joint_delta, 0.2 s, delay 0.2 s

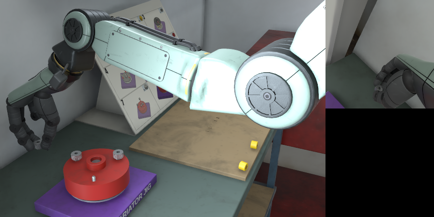R joints 6 31 69 12 -65 -20, 779 -11 886, 0 0 -100, 98 22 0, 10, tips 19 42 147, 30 70 149, 7 71 149, -14 52 68. Torso joints 706. Camera 238 451 1278, 44 -79 -43, -88 -48 0

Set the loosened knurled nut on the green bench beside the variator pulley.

R467483451372585712490t501515495i498493497m500491496r500500500
